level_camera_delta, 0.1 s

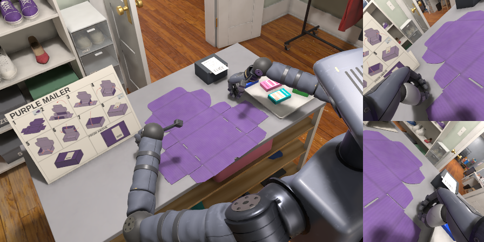R 161 954 1033, 0 100 0, -74 0 68, 4, tips 15 37 124, 21 56 125, 4 57 125, -12 57 122, -28 59 109. L -191 954 766, 0 100 0, 46 0 -89, 4, tips 15 -37 125, 21 -57 125, 4 -57 125, -13 -57 122, -28 -59 109. Base. Camera 988, -6 73 68, 100 8 0

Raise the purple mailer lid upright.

R500507500t500500500i500500500m500501500r500500500l500500500 L501506499t500500500i500500500m500500501r500500500l500499500 B500500500
